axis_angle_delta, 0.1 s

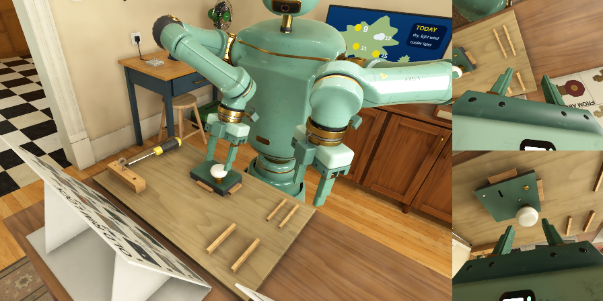R 469 48 111, 30 -1 -95, 4 100 0, 57. L 502 310 189, 1 -1 -100, 50 86 -1, 60. Base. Camera 938 426 551, -66 -50 -56, -62 78 4

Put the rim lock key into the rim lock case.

right position: 1.3 -2.0 1.5; rotation: 0.31 0.08 -0.95 15.8; gripper: 5.7
left position: 0.0 0.0 0.0
base: 0.0 0.0 0.0
